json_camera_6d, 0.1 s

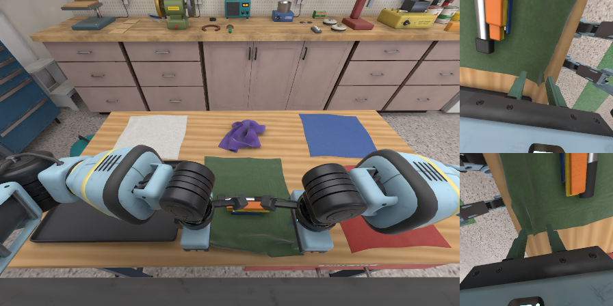R 158 198 430, 1 65 76, 1 -76 65, 40. L -62 197 432, 1 66 75, -1 75 -66, 40. Base. Head 0 49. Camera 1360, 0 -66 -75
{"right": {"position": [0.158, 0.198, 0.430], "rotation": [-1.000, -0.002, 0.015, 0.011, -0.757, 0.654], "gripper": 0.040}, "left": {"position": [-0.062, 0.197, 0.432], "rotation": [1.000, 0.002, -0.013, -0.010, 0.748, -0.663], "gripper": 0.040}, "base": [0.000, 0.000, 0.000], "head": [-0.001, 0.849]}

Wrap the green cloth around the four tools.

{"right": {"position": [0.158, 0.198, 0.430], "rotation": [-1.000, -0.002, 0.015, 0.011, -0.756, 0.654], "gripper": 0.035}, "left": {"position": [-0.062, 0.197, 0.432], "rotation": [1.000, 0.001, -0.013, -0.010, 0.748, -0.663], "gripper": 0.035}, "base": [0.000, 0.000, 0.000], "head": [-0.001, 0.849]}
